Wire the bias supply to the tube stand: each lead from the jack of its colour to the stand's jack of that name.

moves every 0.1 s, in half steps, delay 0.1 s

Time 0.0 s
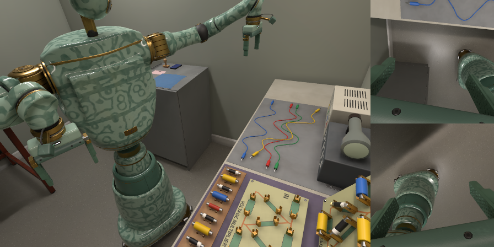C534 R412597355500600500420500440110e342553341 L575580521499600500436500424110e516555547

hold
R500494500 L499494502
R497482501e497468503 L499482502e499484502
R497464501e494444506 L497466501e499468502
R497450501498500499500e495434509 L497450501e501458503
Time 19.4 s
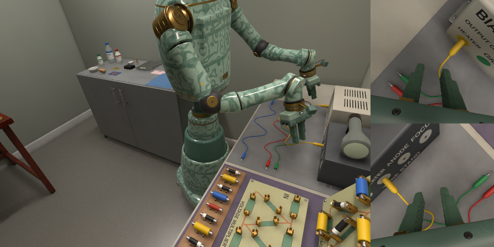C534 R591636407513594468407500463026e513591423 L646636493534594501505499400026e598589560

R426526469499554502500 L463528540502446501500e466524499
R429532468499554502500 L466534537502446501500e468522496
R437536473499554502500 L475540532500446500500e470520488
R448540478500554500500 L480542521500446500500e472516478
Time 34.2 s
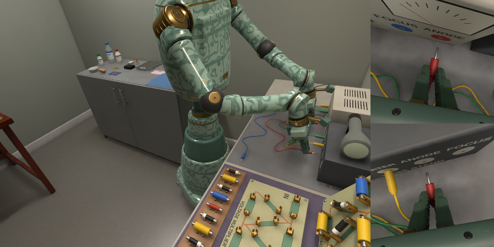C534 R603646404529594481445500416010e516584415 L630645450529594482446500416010e597581530

L499500502500500500500
hold
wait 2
R497500501
L497500501
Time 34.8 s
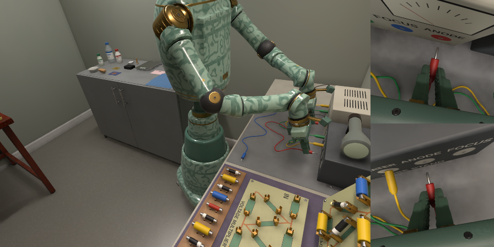C534 R603645404529594482446500416010e516584415 L630645450529594482446500416010e597581530

hold
hold
hold
R506496496500498500500 L506496496500502500500
R514492490 L511494491
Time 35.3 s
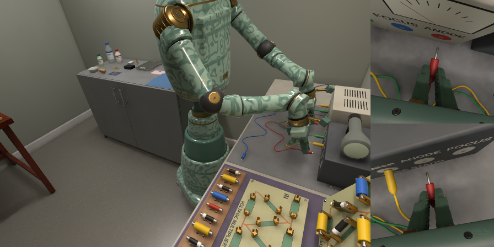C534 R602646404529594482446500416010e516584415 L630645450529594482446500416010e597581530

R516494489501498498500 L514494490500502500500
R516498491 L514496490
R514498490 L514496490
R516498491 L514498490
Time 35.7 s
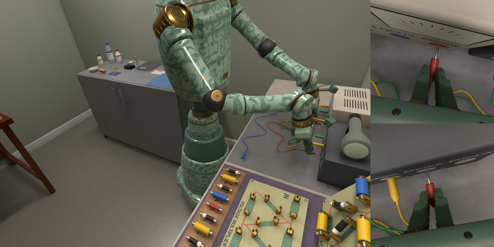C534 R606645401530594482447501415010e519582416 L633645448529594481445500416010e598578526

R518498489498500499500 L516498489
R521498488 L519498487
R523498487 L525500483
R524498485 L525500483
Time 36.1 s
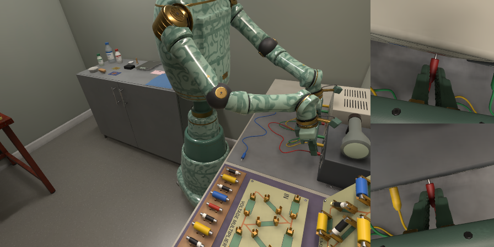C534 R609645399529594482447500415010e524580417 L635644446528594482445500416010e597576522

R522498486 L524500485
L519500487
R510498495 L509500492
R503498499 L501500498
